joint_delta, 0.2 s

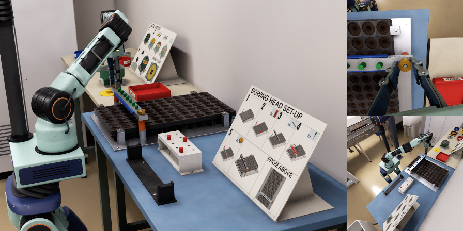R joints -24 55 67 70 -50 84 -109, 358 499 1028, 2 1 -100, -23 97 0, 30. Torso joints 348. Base. Camera -147 -1669 1656, 31 89 -34, 94 -35 -4

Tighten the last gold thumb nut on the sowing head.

R489475457506536479736470 B500500500
